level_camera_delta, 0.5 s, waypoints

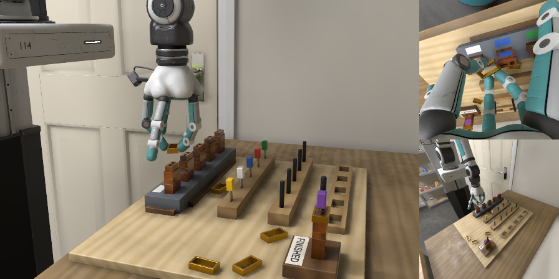R -69 217 818, 0 100 -1, 100 0 2, 20, tips 0 -19 147, 99 -32 141, 10 14 147, -10 14 147, -101 -33 138. Base. Camera 343, 0 25 97, 100 1 0

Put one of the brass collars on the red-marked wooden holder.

R546501614501525500485t500506497i495502502m498495498r501495498l508503505 B500500500
